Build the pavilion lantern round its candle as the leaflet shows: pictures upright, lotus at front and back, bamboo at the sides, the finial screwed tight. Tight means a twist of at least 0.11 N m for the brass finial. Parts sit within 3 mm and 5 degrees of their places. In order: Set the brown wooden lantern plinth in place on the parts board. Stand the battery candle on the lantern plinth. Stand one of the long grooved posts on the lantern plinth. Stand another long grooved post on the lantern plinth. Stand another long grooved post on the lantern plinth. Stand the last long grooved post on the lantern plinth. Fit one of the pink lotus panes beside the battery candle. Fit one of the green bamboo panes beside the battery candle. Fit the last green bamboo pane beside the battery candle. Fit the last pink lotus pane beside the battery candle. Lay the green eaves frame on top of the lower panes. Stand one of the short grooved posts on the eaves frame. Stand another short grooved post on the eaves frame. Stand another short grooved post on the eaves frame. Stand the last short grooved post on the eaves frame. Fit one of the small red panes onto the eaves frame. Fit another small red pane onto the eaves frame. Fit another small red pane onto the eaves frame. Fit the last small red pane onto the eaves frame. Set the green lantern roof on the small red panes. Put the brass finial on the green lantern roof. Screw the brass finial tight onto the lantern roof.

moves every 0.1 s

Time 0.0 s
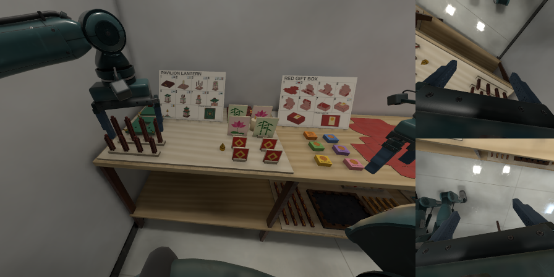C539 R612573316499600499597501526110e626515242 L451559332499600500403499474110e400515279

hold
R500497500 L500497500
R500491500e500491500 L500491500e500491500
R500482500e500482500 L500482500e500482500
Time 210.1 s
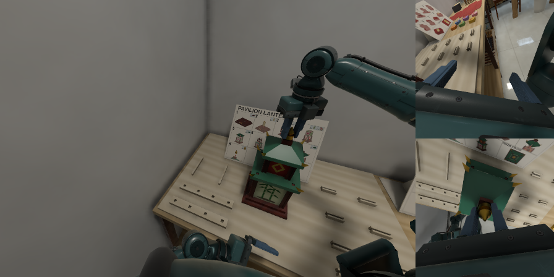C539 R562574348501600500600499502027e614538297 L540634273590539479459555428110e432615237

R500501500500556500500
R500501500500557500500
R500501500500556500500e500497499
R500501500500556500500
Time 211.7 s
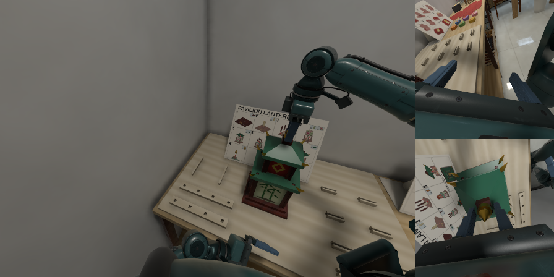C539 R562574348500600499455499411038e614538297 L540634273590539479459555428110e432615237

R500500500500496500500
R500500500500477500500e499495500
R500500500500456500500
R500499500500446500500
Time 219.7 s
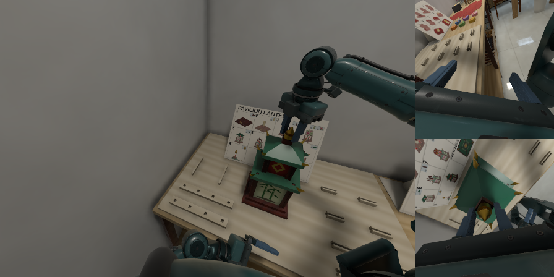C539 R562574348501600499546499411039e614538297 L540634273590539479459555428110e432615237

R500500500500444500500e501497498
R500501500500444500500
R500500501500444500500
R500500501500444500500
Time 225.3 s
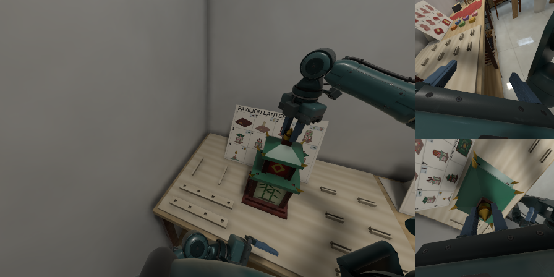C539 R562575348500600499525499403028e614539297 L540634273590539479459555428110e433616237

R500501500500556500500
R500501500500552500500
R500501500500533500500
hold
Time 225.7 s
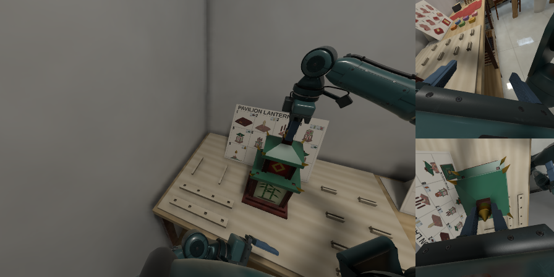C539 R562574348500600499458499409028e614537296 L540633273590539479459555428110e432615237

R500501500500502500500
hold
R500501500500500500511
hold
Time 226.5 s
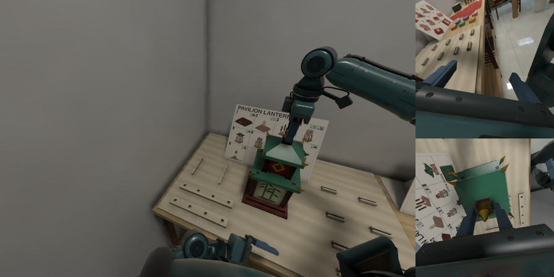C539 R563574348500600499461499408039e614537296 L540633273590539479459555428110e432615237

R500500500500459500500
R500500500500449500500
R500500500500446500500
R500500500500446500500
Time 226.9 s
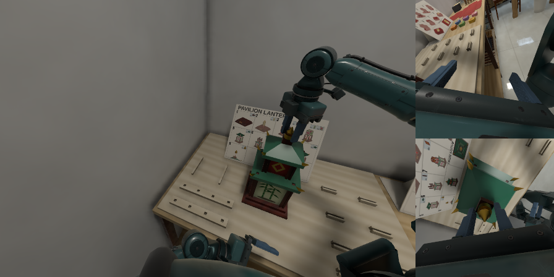C539 R562574348500600499534499406039e614538297 L540633273590539479459555428110e432615237

R500500500500447500500e500499500
R500500500500446500500
R500500500500446500500
R500500500500446500500
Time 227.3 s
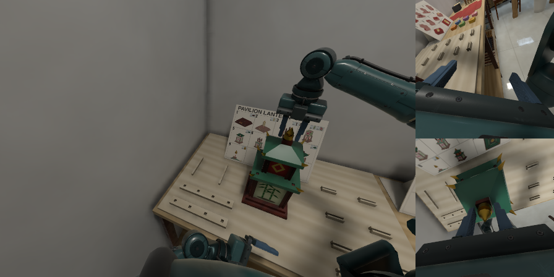C539 R562575348501600500590499457039e614539297 L540634273590539479459556428110e432615237

R500500501500447500500e500498499
R500500501500447500500
R500499500500447500500
R500500500500447500500
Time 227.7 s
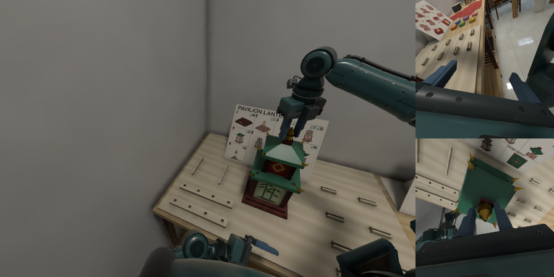C539 R562574348500600500594500534039e614538296 L540634273590539479459555428110e432615237

R500500500500446500500
R500500500500447500500
R500500500500446500500e501498498
R500500500500447500500
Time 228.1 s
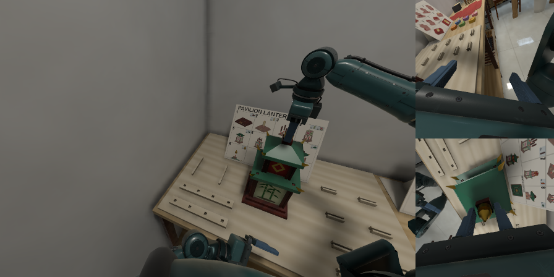C539 R562574348500600500543500590039e614538296 L540634273590539479459555428110e432615237

R500500500500446500500
R500500500500446500500
R500500500500447500500
R500500500500447500500
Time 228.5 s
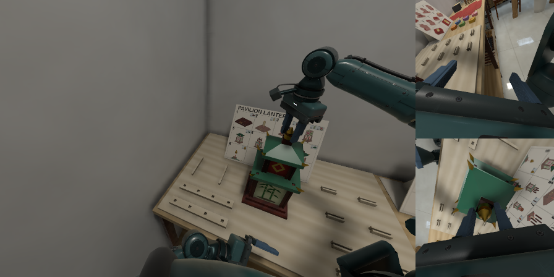C539 R562574348499600500467500594039e614539296 L540634273590539479459555428110e432615237

R500500500500447500500
R500500500500446500500e500498499
R500499500501450500500
R500499500501469500500
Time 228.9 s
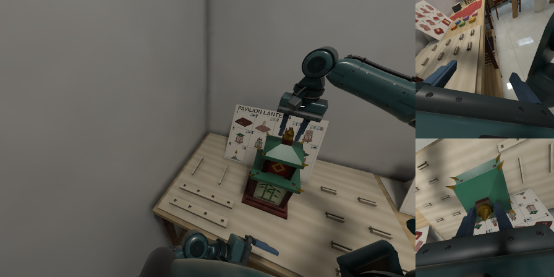C539 R562574348499600500412499548039e614539296 L540634273590539479459555428110e432615237

R500500500500488500500
hold
R500500500500500500482
hold
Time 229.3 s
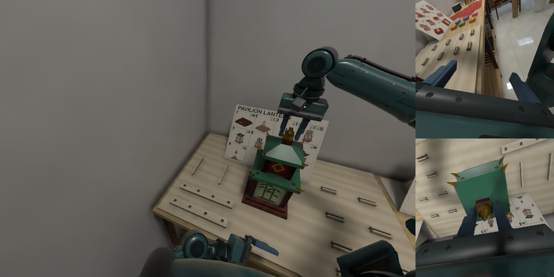C539 R562574348499600500410499544032e614539296 L540634273590539479459555428110e432615237

hold
hold
R500500500500504500500
R500500500500522500500
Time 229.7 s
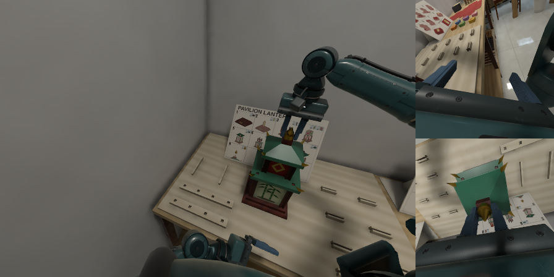C539 R562574348499600500413499549028e614539296 L540634273590539479459555428110e432615237

R500501500500542500490
R500501500500551500500
R500501500500553500500
R500501500500554500500e500498499
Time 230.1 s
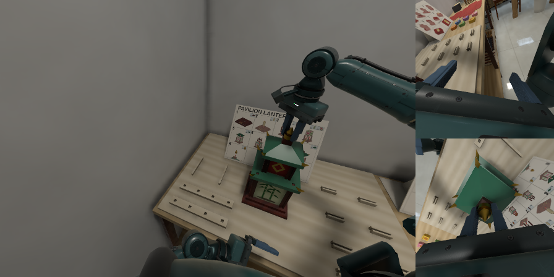C539 R562574348500600500469500595028e614539296 L540634273590539479459555428110e432615237

R500501500500554500500
R500501500500553500500
R500501500500553500500
R500501500500553500500
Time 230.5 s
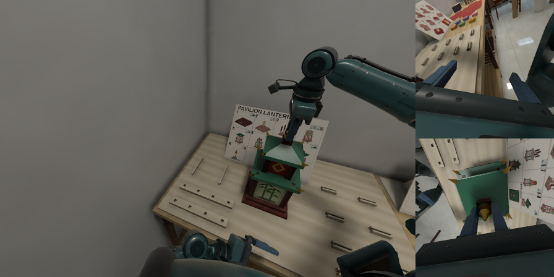C539 R562574348500600500545500590028e614539296 L540634273590539479459555428110e432615237

R500501500500554500500e500497499
R500501500500554500500
R500501500500553500500
R500501500500554500500
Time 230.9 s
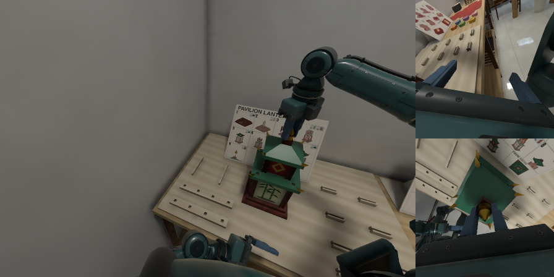C539 R562574348501600500595499531028e614538296 L540634273590539479459555428110e432615237

R500501500500554500500
R500501500500553500500
R500501500500553500500e500496499
R500501500500553500500
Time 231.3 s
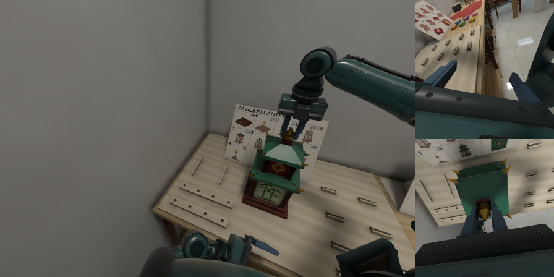C539 R562575348501600499589499455028e614538297 L540634273590539479459556428110e432616237

R500501500500554500500
R500501500500554500500
R500501500500554500500
R500501500500554500500
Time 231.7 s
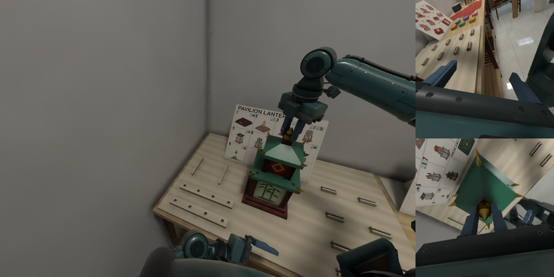C539 R562574348500600499532499405027e614538297 L540634273590539479459555428110e432615237

R500501500500550500500
R501501501500533500500
R501501501500513500500
hold
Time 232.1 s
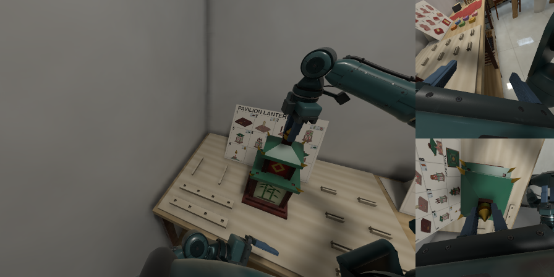C539 R563575348500600499494499400027e614538297 L540634273590539479459555428110e432615237

hold
R500501500500513500500
R500500500500525500500
R500501500500531500500
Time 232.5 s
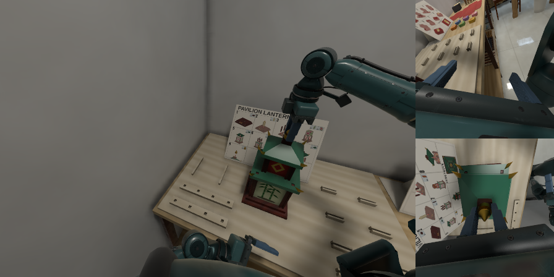C539 R562575348500600499472499404028e614538296 L540634273590539479459555428110e432615237

R500501500499530500500e500496499
R500501500499519500500
R500500500500507500500
hold
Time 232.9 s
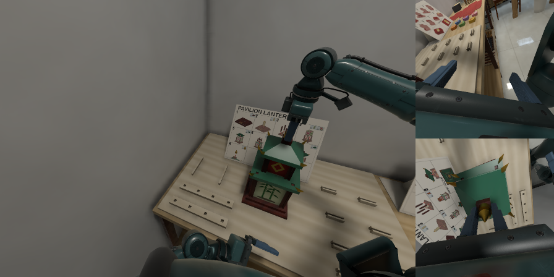C539 R562575348500600499451499413027e614537296 L540634273590539479459555428110e432615237

hold
R500500500500501500511
hold
hold
hold
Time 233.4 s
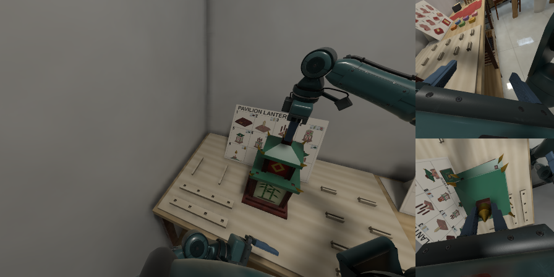C539 R562575348500600499450499413032e614537296 L540634273590539479459555428110e432615237

hold
hold
R500498500500500500509
R500486500
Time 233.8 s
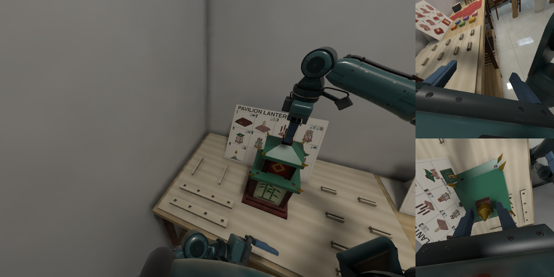C539 R563574348500600499450499413047e614537296 L539634273590539479459555428110e432615237

R500472500500500500510
R499465500
R499465500500500500510e494488506
R500465500e494481504
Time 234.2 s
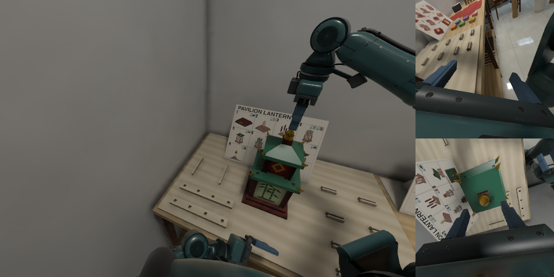C539 R562559348500600499450499413066e612534298 L540634273590539479459555428110e432615237

R501468500e495479502
R500479500
hold
hold
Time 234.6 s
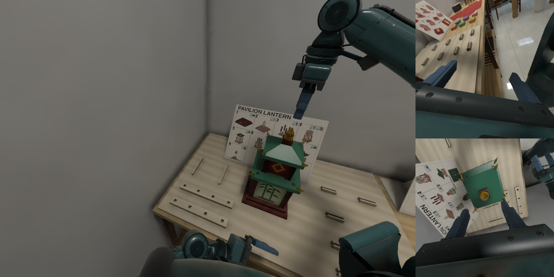C539 R562552348500600499450499413066e610528299 L540634273590539479459556428110e432615237

hold
hold
hold
hold
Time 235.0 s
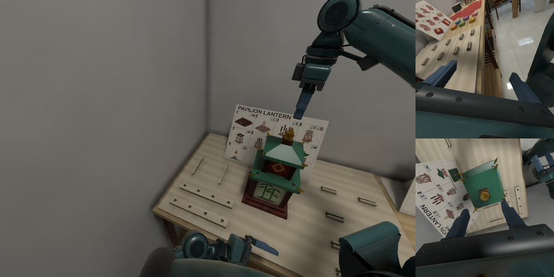C539 R562552348500600499450499413066e610528299 L540634273590539479459555428110e432615237

hold
hold
hold
hold
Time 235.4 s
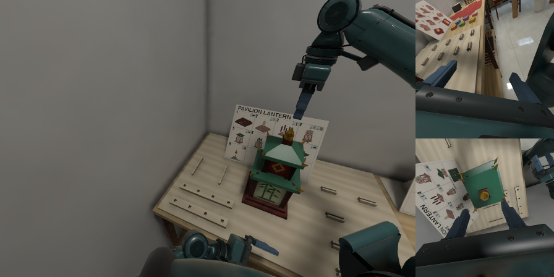C539 R562552348500600499450499413066e610528299 L540634273590539479459555428110e432615237

done
